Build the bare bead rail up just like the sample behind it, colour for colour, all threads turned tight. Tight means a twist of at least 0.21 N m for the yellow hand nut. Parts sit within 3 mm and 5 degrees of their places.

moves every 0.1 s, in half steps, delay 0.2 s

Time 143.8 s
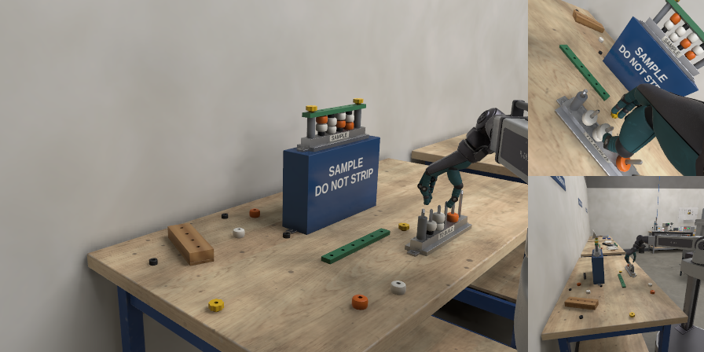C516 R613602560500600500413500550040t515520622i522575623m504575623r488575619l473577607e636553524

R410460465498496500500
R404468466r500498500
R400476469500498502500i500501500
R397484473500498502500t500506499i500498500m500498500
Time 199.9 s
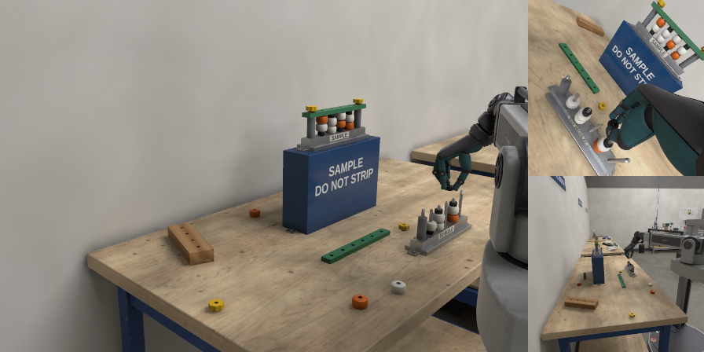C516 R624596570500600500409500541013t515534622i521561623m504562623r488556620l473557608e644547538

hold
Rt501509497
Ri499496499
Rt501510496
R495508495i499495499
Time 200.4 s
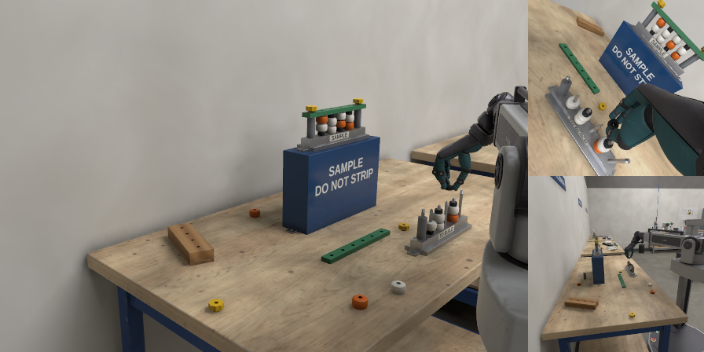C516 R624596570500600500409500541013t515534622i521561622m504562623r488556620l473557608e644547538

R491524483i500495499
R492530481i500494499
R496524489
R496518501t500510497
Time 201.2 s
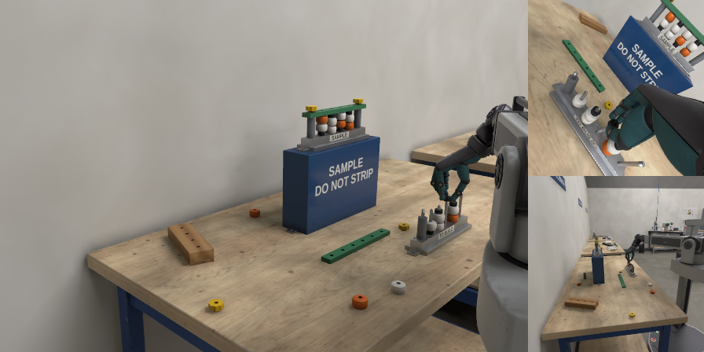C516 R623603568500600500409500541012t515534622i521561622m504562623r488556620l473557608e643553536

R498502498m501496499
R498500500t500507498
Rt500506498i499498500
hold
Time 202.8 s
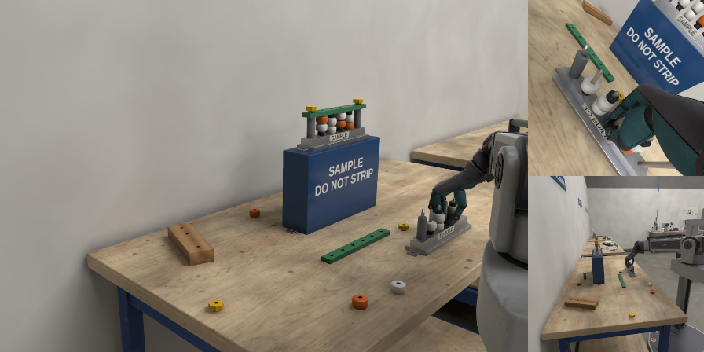C516 R623619568499600500409500541015t515533622i521562623m504563623r488556620l473557608e643566536

Rt500495500i500505500m500505500r500506500l500505500
Rt500494500i500507500m500506500r500510500l500510500
Ri500505500m500504500r500510500l500511500
Rr500508500l500507500
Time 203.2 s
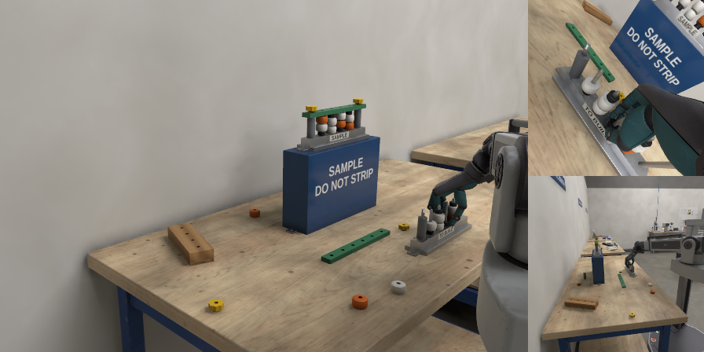C516 R623620568500600500409500541019t515531622i521564623m504565623r488559620l473560608e643566536

R498500500r500504500l500504500
hold
hold
R498488500l500501500
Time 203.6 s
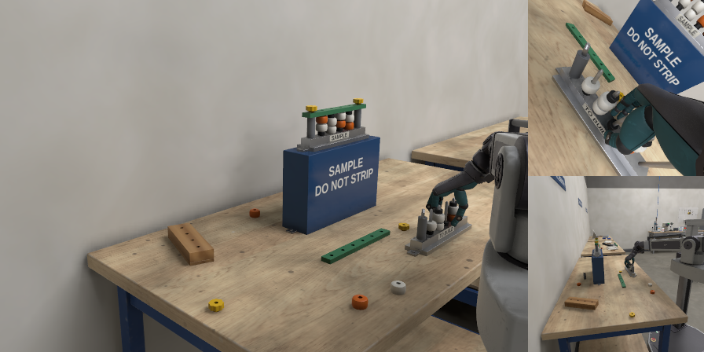C516 R623620568500600500409500541028t515526622i521569623m504569623r487569620l473570608e643566536

R498476500
R498458498l500501500
R498440498i500501500m500501500r500501500
R496434501500502498500t500496500i500504500m500505500r500504500l500504500
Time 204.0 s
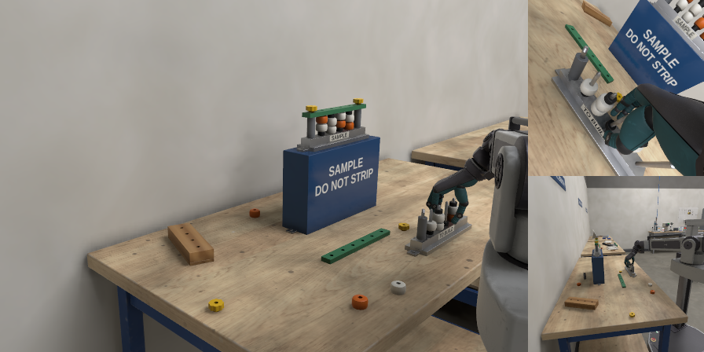C516 R623617568500600500409500541029t515526622i521569623m504569623r487570620l472572608e643564536

R493432504500506498500t500493500i500508500m500508500r500508500l500507499
R473428509500512500500t500493500
R452422516500520502500
R438420518500524500500
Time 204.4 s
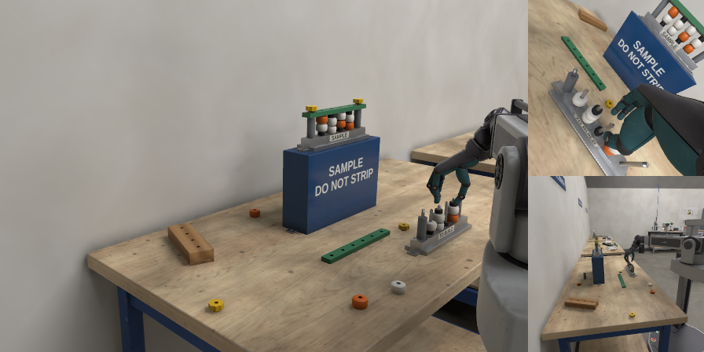C516 R622603568501600500410501543035t515523622i521573623m504573623r487573620l472575608e642553535

R430420518500526500500
R426422517500526502500
R423426511500524502500
R420430506502524500500
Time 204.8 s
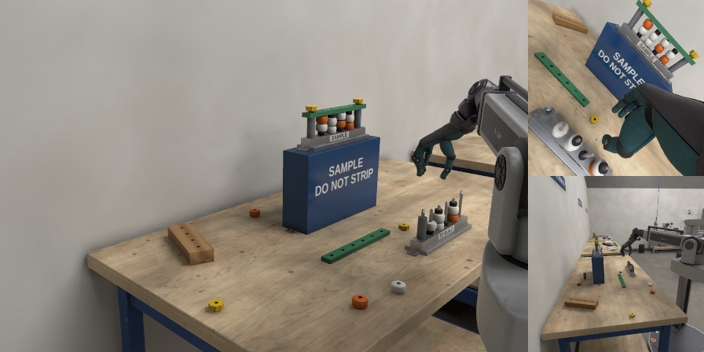C516 R610586572501600500418501558044t515518622i521577623m504577623r487578620l472579607e631538534

R414432501502526500500
R411440493500528502500
R407448486500528502500
R402460480500528502500
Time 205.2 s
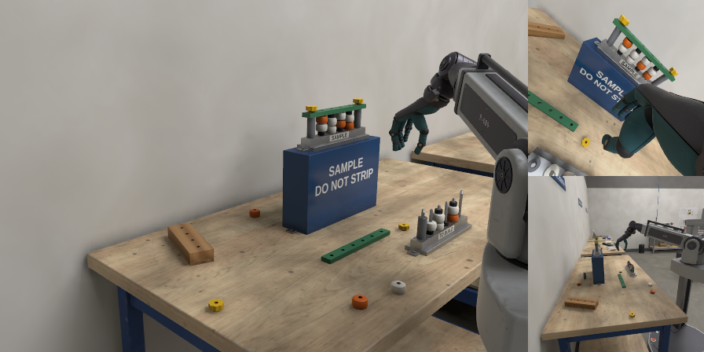C516 R593570573501600500431501572044t515518622i521577623m504577623r487578620l472579607e614526531

R400470477500528502500
R397482475500526500500
R397492473500524500500
R397502473500522502500
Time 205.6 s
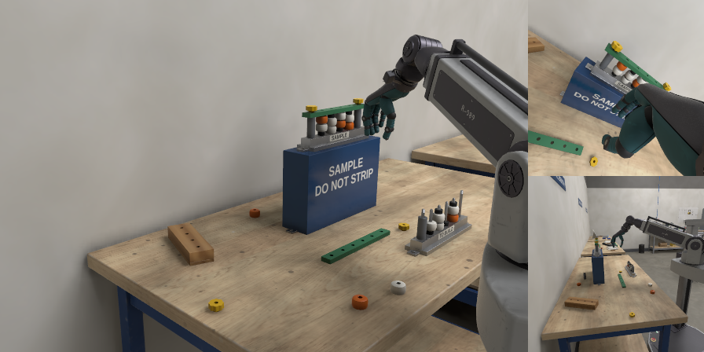C516 R572560569500600500449500586044t515518622i521577623m504577623r487578620l472579607e594519524

R397512475500520502500
R396522478500516502500
R396528480500516500500
R399534483500516500500
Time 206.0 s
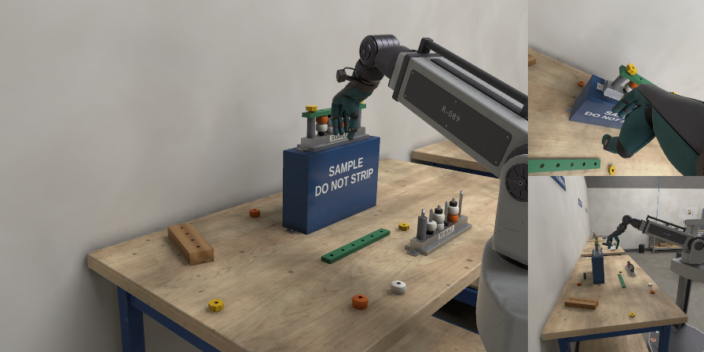C516 R550560563500600500464500593044t515518622i521577623m504577623r487578620l472579607e573519517

R402540489500514502500
R403546495500514502500
R407550502500516500500
R411556511500516500500
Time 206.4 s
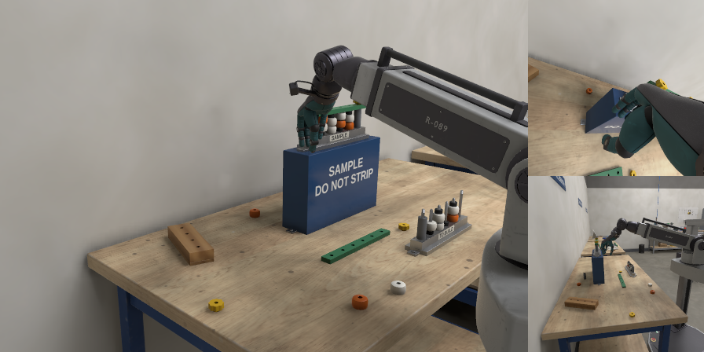C516 R527568559500600500476500597044t515518622i521577623m504577623r487578620l472579607e553524514

R415562523500518502500
R426564537500520502500
R436566549500522502500
R449566563500524500500
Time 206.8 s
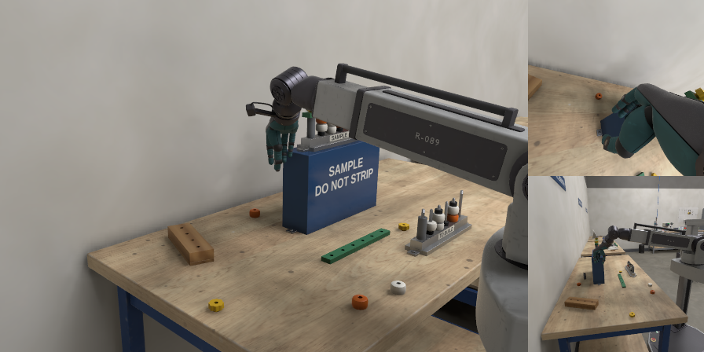C516 R508580561501600500489500599044t515518622i521577623m504577623r487578620l472579607e532534517

R464564574500526500500
R478560584500526502500
R489558588500526502500
R495556589500526500500
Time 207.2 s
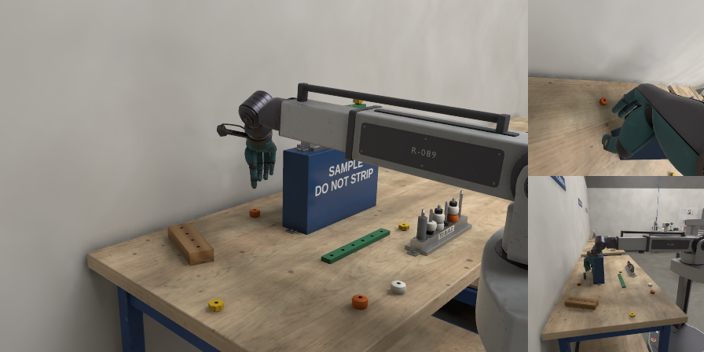C516 R496595575501600500508500600044t515518622i521577623m504577623r487578620l472579607e516546530

R501554589502526500500
R504552585502524500500
R507548576500524500500
R506538554500518500500
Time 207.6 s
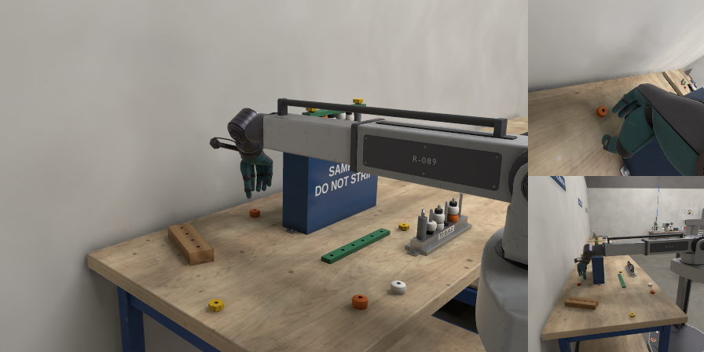C516 R495608594500600500527500596044t515518622i521577623m504577623r487578620l472579607e508556548

R504528530502512500500
R502514512502506500500
hold
hold
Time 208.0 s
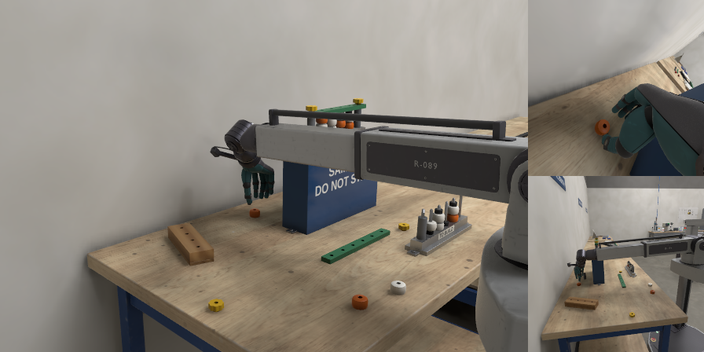C516 R496617606500600500541500591044t515518622i521577623m504577623r487578620l472579607e505564561

hold
hold
R498508500
R498516500
R498526500
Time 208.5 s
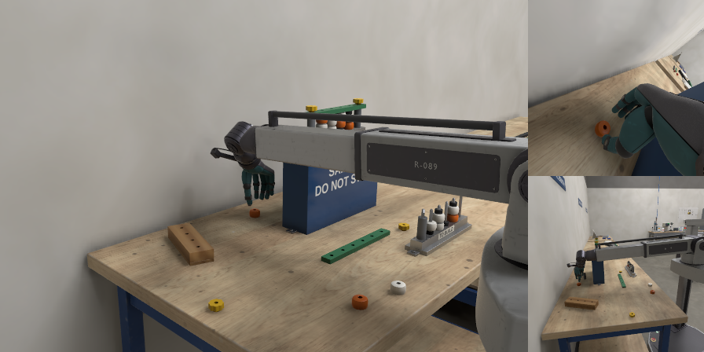C516 R496617607500600500541500591044t515518622i521577623m504577623r487578620l472579607e505565561

R496534501
R498532500
R498526500t500503500i500498500m500498500r500498500l500498500
R500520500t500507500i500495500m500495500r500494500l500495501
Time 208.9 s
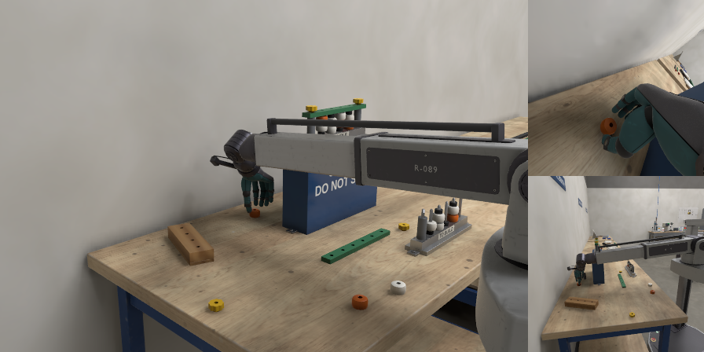C516 R496623607500600500541500591044t515518622i521577623m504577623r487578620l472579607e504570562

R500514500i500491500m500492500r500491500l500494501
R500508500t500505500i500495500m500495500r500494500l500493501
Rt500504500i500495500m500495500r500494500
Rt500504500i500496500m500496500
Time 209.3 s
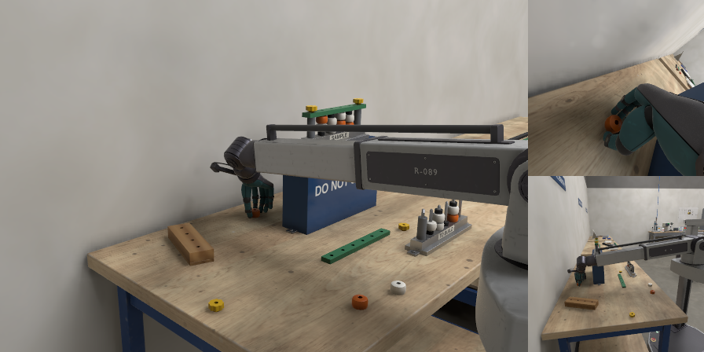C516 R496627607500600500541500591032t515524622i521571623m504571623r487571620l472574608e504574562

Rt500501499i500498500m500499500l500498500
Rt501508497i500496499m500499499r500496500l500496500
Rt502514496i500493499m500497499
Rt502516495i500492498
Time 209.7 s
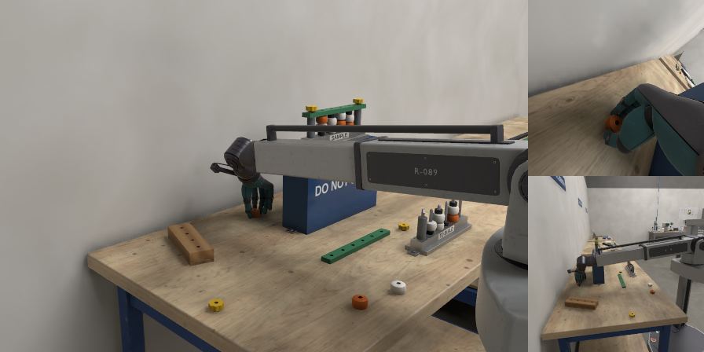C516 R496628607500600500541500591028t515526622i521568623m504569623r487567620l472569608e504574562

Ri499490498m500494499l500498500
Rt501514496i499489498m501493498r500498500l500498500
Rt500511497i499490498
R500498500t500509498i500492499m501495499
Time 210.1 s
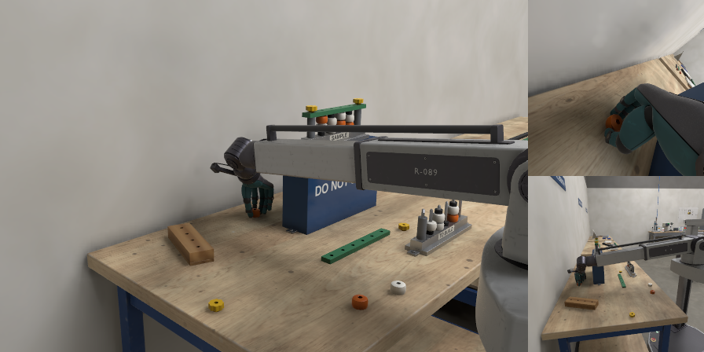C516 R496628607500600500541500591025t515529621i521568623m503569623r487564620l472566608e504574562

R500488500t500509498i500493499
R499476496i500494499m500496499
R496466478500494500500t501509498
R493456456500486500500t501508498i499495499m500497499
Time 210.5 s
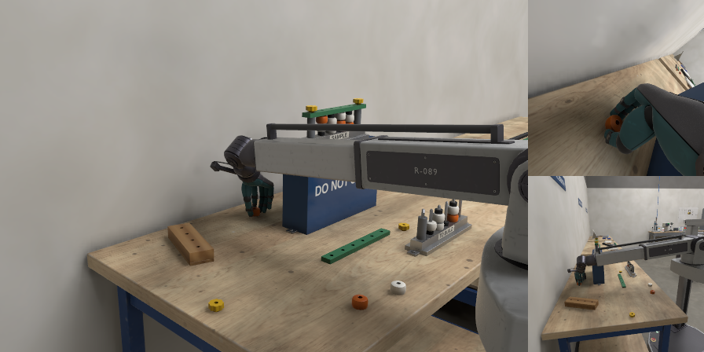C516 R496626607500600500541500591025t515527622i521567623m504568623r487562620l472565608e504573562

R494444436500484500500t501507498i499496499
R495438422500482500500t501506498
R498436417500482500500
R502436416498482500500t501508498
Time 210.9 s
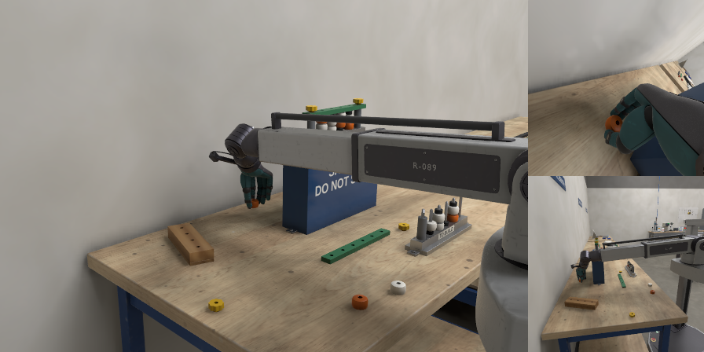C516 R495615596500600500532500595026t515527622i521567623m504568623r487562620l472565608e506565552

R507434419498482500500t501511497i500494499m500496498
R514434424500482498500t502513496i500493498
R525430430500480498500
R536430436498480500500t502514496i500492498m500495498l500499500
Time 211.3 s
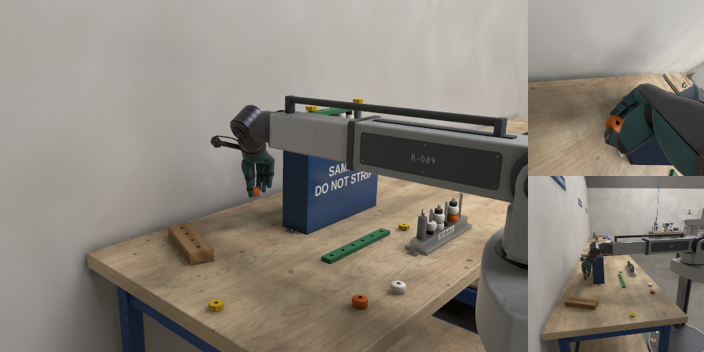C516 R495602580500600500520500598026t515527622i521567623m504568623r487562620l472565608e512552535

R548430446498480500500t501515496i499490499m500494499
R559432456498480500500
R573436469500480500500i499490498m501494498
R582442482500480498500t501513496i500491498m501494498
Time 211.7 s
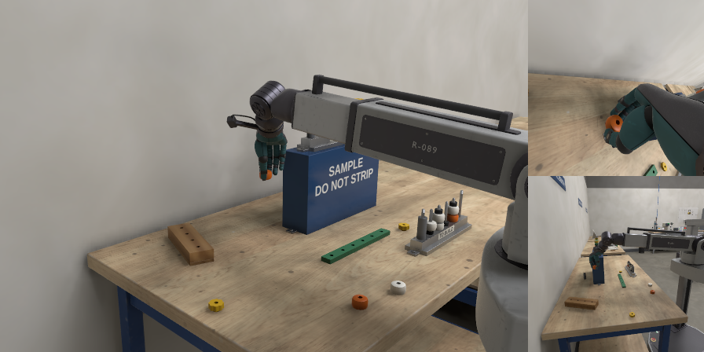C516 R505585564500600500503500600025t515528622i521567623m504568623r487562620l472564608e524539520

R586446493498480498500t501509497i500493498m501496498
R590452503498480498500t500508498i500495499m500497499
R596460510500480500500t500507498m500496499
R597468516500480500500t501510497i499494499
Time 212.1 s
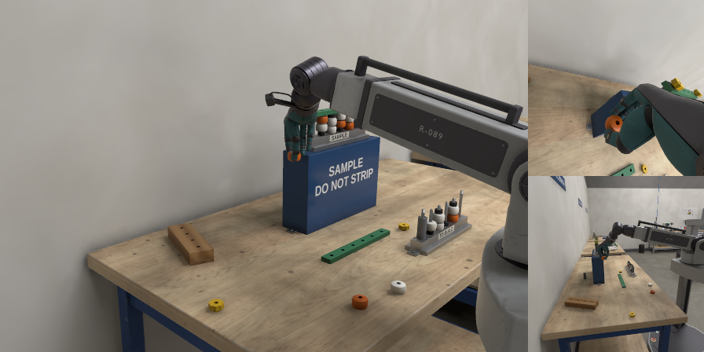C516 R523572561500600500487500599025t515528622i521567623m504568623r487562620l472564608e544528515

R598478520500478498500t501511497i499493499m500495499
R599486525500476498500
R600498529500474498500t501510498
R598510532500474498500t501509498i500494499
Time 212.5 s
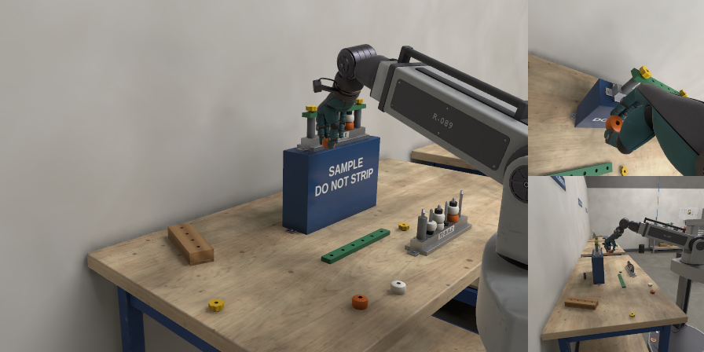C516 R545565564500600500471500596025t515528622i521567623m504568623r487562620l472564608e566523517

R594522531500474498500t501508498i500495499m501496499
R593532529500472498500t500507498i500496499m501497499
R592540523500472498500t500506498
R593544518502472500500t500505499m500497499
